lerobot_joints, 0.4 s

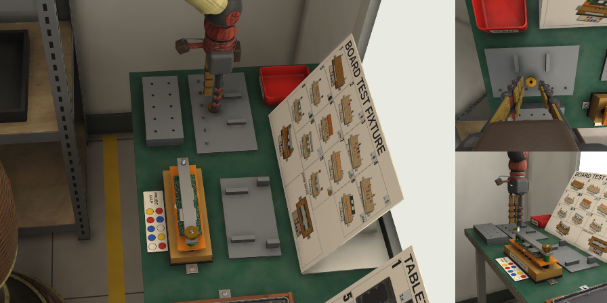R joints 6 42 30 68 0 39 24, 702 -75 56, 0 0 -100, -50 -86 0, 36. Torso joints 266. Camera -51 -949 1386, 41 44 -80, 79 -61 7
{"j1.pos": 6.5, "j2.pos": 42.4, "j3.pos": 30.0, "j4.pos": 68.1, "j5.pos": 0.1, "j6.pos": 39.4, "j7.pos": 23.8, "grip.pos": 28, "t1.pos": 265.5}

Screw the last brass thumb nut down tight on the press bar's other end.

{"j1.pos": 6.5, "j2.pos": 44.3, "j3.pos": 30.3, "j4.pos": 67.2, "j5.pos": 0.0, "j6.pos": 38.3, "j7.pos": 23.8, "grip.pos": 28, "t1.pos": 265.5}
